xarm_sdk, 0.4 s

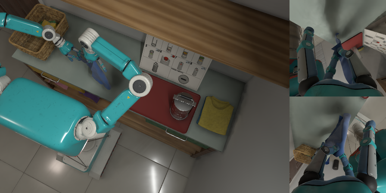R 363 -112 348, 4 16 -99, -94 33 2, 0, tips 0 -5 123, 83 0 119, 0 3 123, -83 0 119. L 400 50 193, -2 -61 -79, 99 12 -12, 0, tips 0 7 125, 76 0 122, 0 -3 127, -76 0 122. Base. Camera -44 -583 1330, 31 14 -94, 40 -92 0
right.set_servo_cartesian([362.7, -112.5, 348.1, 178.8, 9.6, -109.6])
right.set_gripper_position(0)
right.move_thumb(0.0, -4.6, 122.9)
right.move_index(83.1, 0.0, 118.7)
right.move_middle(0.0, 3.1, 122.7)
right.move_ring(-83.1, 0.0, 118.7)
left.set_servo_cartesian([399.8, 50.3, 193.2, -171.6, 37.0, 102.3])
left.set_gripper_position(0)
left.move_thumb(0.0, 7.0, 125.4)
left.move_index(75.7, 0.0, 122.0)
left.move_middle(0.0, -3.3, 126.7)
left.move_ring(-75.6, 0.0, 122.1)
base.move(0.0, 0.0, 0.0)

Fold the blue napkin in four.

right.set_servo_cartesian([359.1, -113.4, 341.0, 178.6, 11.5, -106.3])
right.set_gripper_position(4)
right.move_thumb(0.0, 21.6, 101.6)
right.move_index(84.8, 0.0, 117.3)
right.move_middle(0.0, -32.0, 88.1)
right.move_ring(-84.7, 0.0, 117.3)
left.set_servo_cartesian([390.2, 69.8, 208.8, -174.3, 30.4, 99.4])
left.move_thumb(0.0, -25.4, 99.1)
left.move_index(75.6, 0.0, 122.1)
left.move_middle(0.0, 42.3, 85.6)
